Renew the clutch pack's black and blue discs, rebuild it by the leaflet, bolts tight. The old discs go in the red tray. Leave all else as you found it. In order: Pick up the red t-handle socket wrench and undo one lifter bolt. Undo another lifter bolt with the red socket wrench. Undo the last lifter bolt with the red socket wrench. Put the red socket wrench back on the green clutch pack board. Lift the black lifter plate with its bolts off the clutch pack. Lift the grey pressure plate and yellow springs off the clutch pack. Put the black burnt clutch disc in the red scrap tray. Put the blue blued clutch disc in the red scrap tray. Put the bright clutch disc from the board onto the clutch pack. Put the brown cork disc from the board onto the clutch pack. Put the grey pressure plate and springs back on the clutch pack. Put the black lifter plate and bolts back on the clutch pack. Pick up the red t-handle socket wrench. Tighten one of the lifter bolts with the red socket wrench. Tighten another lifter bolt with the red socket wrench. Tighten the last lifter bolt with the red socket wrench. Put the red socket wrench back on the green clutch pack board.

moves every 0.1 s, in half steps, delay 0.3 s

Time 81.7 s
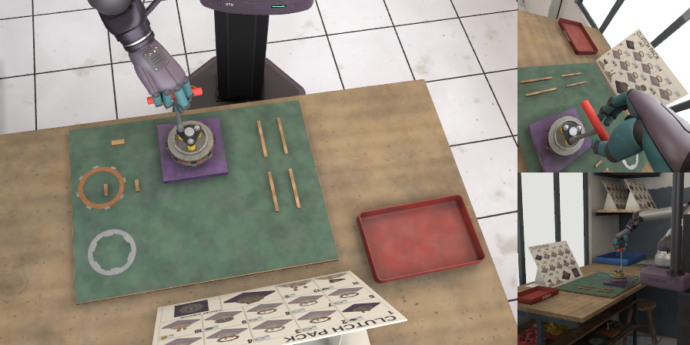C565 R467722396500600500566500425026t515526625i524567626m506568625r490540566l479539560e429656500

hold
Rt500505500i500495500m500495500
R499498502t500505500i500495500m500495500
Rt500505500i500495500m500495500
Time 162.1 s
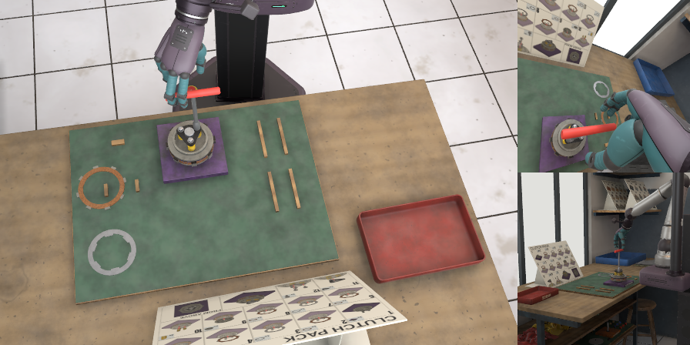C565 R475717399500600501449501414070t515504624i523589625m506589625r490541566l479539560e484621501

R500496503500596500500
R500500503500610500500
R502500501502626501500e431540371
R504508501502640501500
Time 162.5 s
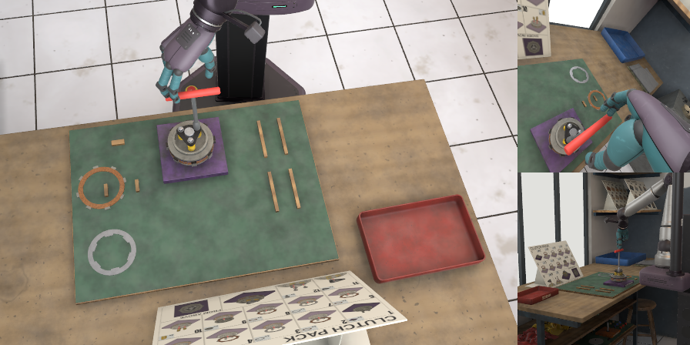C565 R476716400501600500419501441070t515504624i523589625m506589625r490541566l479539560e487621496

R506518502504646501500e453560351
R506530502503590503500e471546397
R502538504503500503500e486514473
R496532505502418501500e500482550
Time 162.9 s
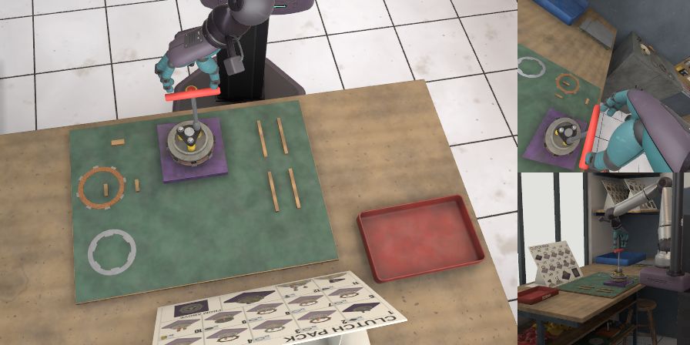C565 R476716400501600498400502508070t515504624i523589625m506589625r490541566l479539560e476625479

R495518506500372500500e515462601
R495508503500358500500e528456625
R496502502502358501500e542460627
R497500500502364501500e566466618
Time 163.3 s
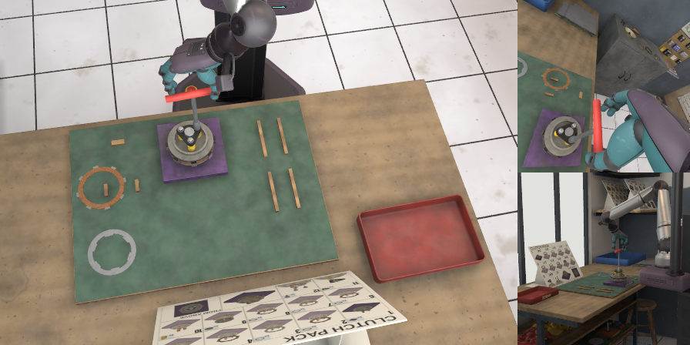C565 R476722400500600499400500509070t515504624i523589625m506589625r490541566l479539560e473629470

R497500500499372502500
R497500500497380500500e511492574
R497500497497384500500
R495496496496386499500e348548553
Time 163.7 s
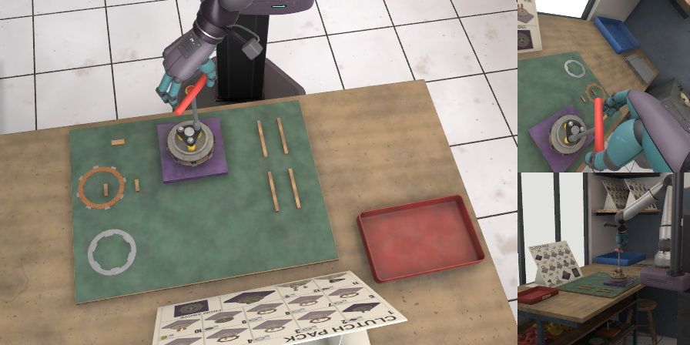C565 R476722400501600501423502436070t515504624i523589625m506589625r490541566l479539560e479623490

R494494495496386499500e310580546
R494492495496386499500e303606536
R497494495496386499500e314624516
R501496496497382497500e323644493
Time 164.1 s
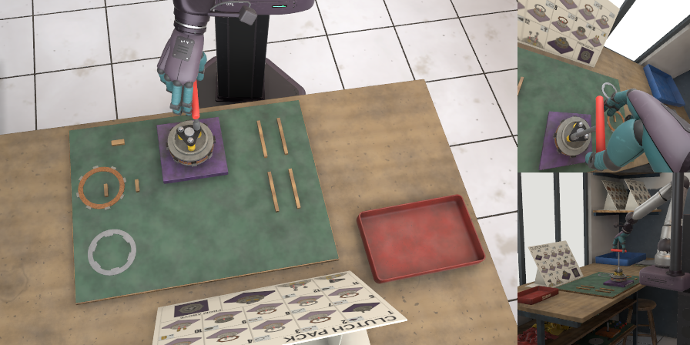C565 R475723399500600502486502401070t515504624i523589625m506589625r490541566l479539560e464627502

R503498497498376499500
R504500495498370499500
R504502495498362499500
R504502498498364499500
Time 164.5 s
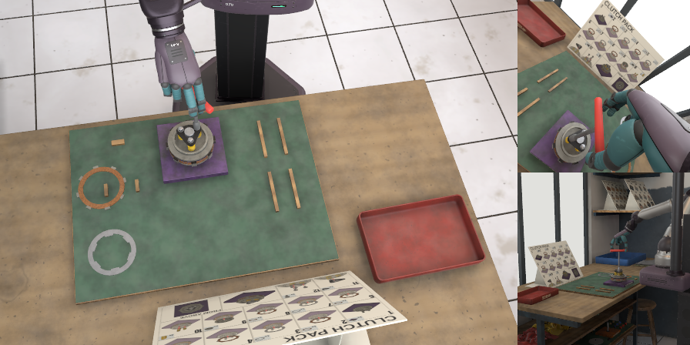C565 R475722398500600501541501409070t515504624i523589625m506589625r490541566l479539560e441642504

R506502500498398499500
R504500501
R503498503500476500500
hold
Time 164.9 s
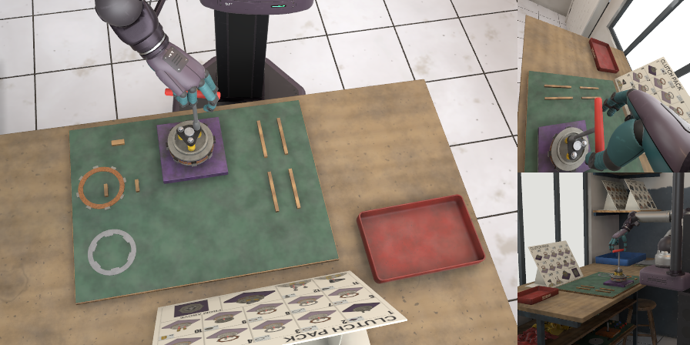C565 R475722398500600500592500461070t515504624i523589625m506589625r490541566l479539560e422669491

hold
hold
R500492503502548501500e507468545
R497482503502596501500e528420591
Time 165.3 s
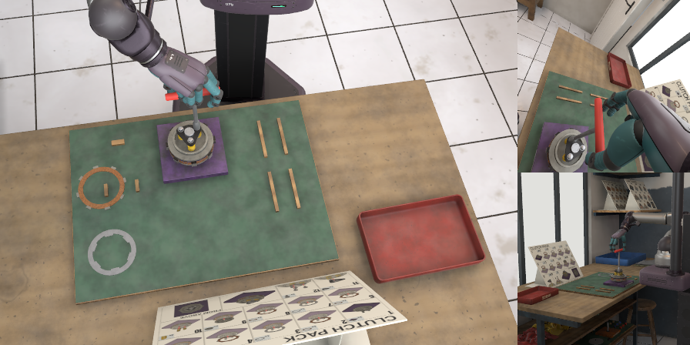C565 R476722398501600500597499477070t515504624i523589625m506589625r490541566l479539560e420674484

R496476507500630500500e560370618
R498474509498638499500e605334611
R499478507498634499500e645318588
R500482506497626500500e670330559
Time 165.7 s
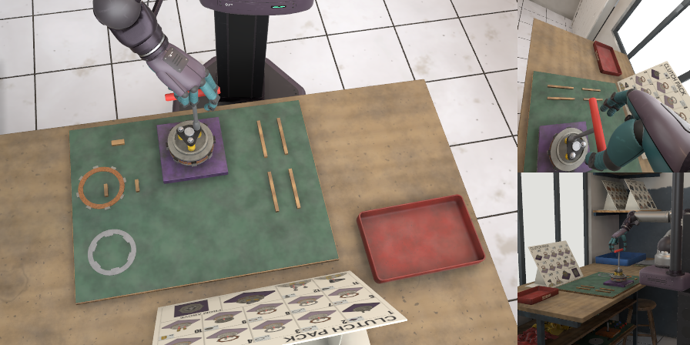C565 R475721398500600501586501449070t515504624i523589625m506589625r490541566l479539560e421670489

R500484506497620500500e678356534
R500490506497614500500e677384510
R500494506498610499500e684402490
R502498504498604499500e692420473
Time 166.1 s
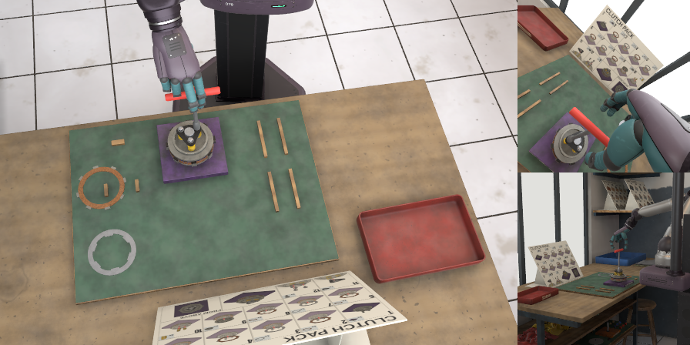C565 R475717399500600501529501404070t515504624i523589625m506589625r490541566l479539560e441642505

R503498503500590500500
R502500504500580500500
R502498504500572500500
R500496503499570502500
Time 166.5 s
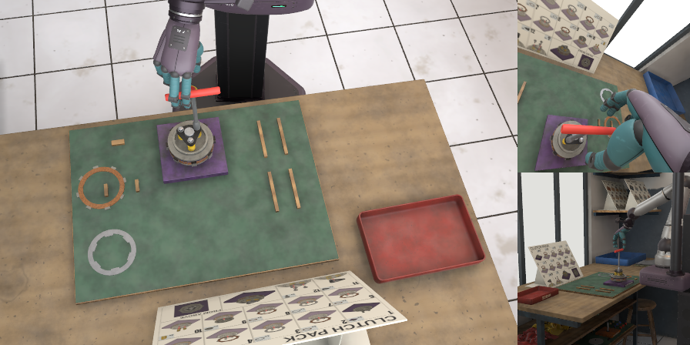C565 R475716399500600500469500405070t515504624i523589625m506589625r490541566l479539560e470625505

R500496503499578502500
R500496503499588502500e436512439
R500498503500600500500
R502500501500618500500
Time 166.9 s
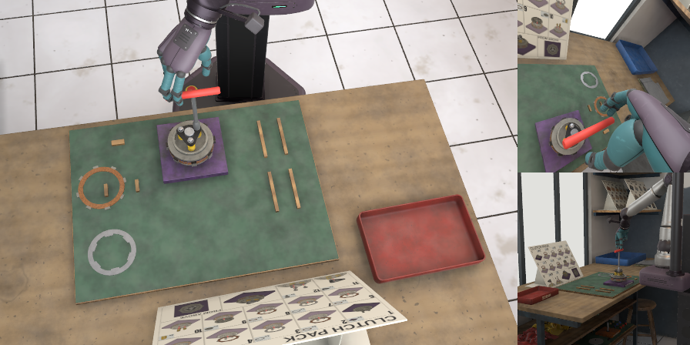C565 R476716400501600500429501430070t515504624i523589625m506589625r490541566l479539560e490620498

R504502501502634501500e431544364
R504512501502644501500
R506522502503634503500e459558362
R503532503503556503500e476534425
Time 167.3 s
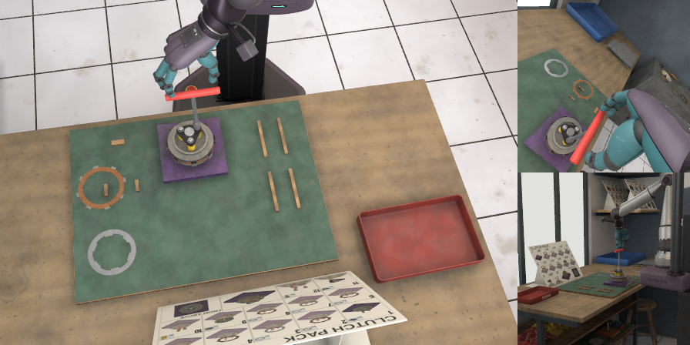C565 R476716400502600499403501475070t515504624i523589625m506589625r490541566l479539560e481622488

R499536504503466503500e489502504
R495528506502394501500e505472575
R495514506500364500500e523458616
R495504503500358500500e537456630
